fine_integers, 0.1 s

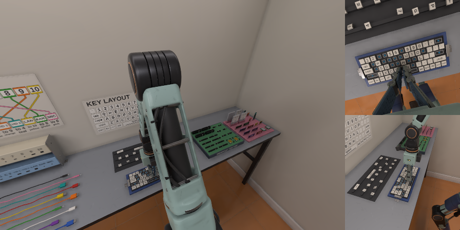R 399 -73 45, -1 0 -100, -16 -99 1, 7. Camera -7 84 716, 68 -47 -56, -57 -82 0
39949,-7269,4544,31256,-2568,-120,662

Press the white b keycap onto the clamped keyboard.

39949,-7273,3044,31248,-2565,-112,830
